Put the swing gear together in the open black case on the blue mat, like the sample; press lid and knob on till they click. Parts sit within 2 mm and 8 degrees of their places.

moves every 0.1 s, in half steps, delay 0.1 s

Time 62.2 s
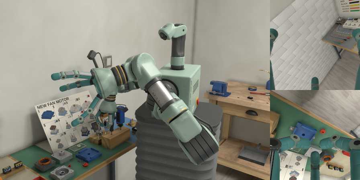C516 R460644575485599495440487421020t500482633i516509633m485509632e482606646 L450556433409530471469499595142t500582647i571459647m429459647e546586424

hold
hold
hold
hold
hold
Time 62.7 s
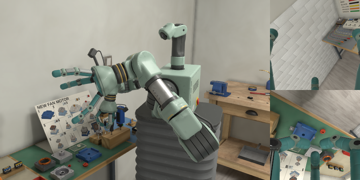C516 R461644576485599494440486421020t500482633i516509633m485509632e482606644 L450555434409529471469500595142t500582647i571459647m429459647e545587423

hold
hold
hold
hold
hold
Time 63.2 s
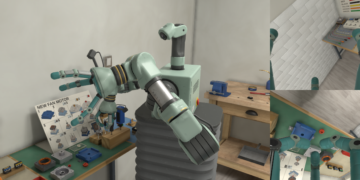C516 R460644575485599495440487421020t500482633i516509633m485509632e482605644 L450555433409529471469500595142t500582647i571459647m429459647e545587423

hold
R488518495502488500500
R475538490504476498500
R467552489506462497500
R467548489508456497500
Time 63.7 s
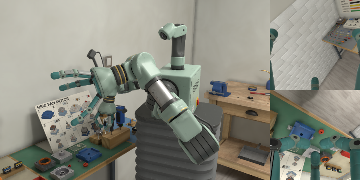C516 R459647574485599495445487418020t500482633i516509633m485509632e482606644 L450555433409529471469500595142t500582647i571459647m429459647e545587423

R471542489508452499500
R473538489508450499500
R475538490506450503500e493492487
R475538490505452507500e493490489
R475538491503452508500
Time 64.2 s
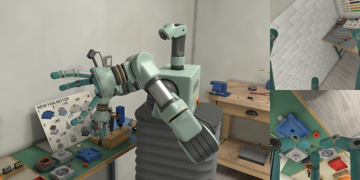C516 R452656571489599496475494403020t500482633i516509633m485509632e481607640 L450555433409529471469500595142t500582647i571459647m429459647e545587423

R475538490503452508500e495494489
R475538491505452507500e493488487
R475538490506452503500e490486479
R475538490508452499500
R475538490509452493500
